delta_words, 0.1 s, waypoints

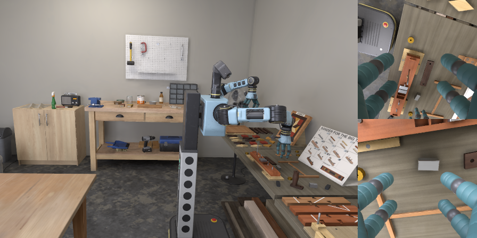R 703 545 1542, -2 100 -1, 7 1 100, 51, tips 19 -34 131, 19 34 131, -19 34 131, -19 -33 131. L 569 312 1899, 0 100 0, 94 0 35, 51, tips 19 33 131, 19 -34 131, -19 -33 131, -19 33 131. Base. Camera 660, 1 21 98, 100 -4 0

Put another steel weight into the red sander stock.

R right 14 down 32 away 20 tipaway 1 cw 1 tipright 1 open 3t500498500i500503500m500503500r500497500 L near 1 tipleft 1 close 1t500500500i500500500m500500500r500500500 B500499501
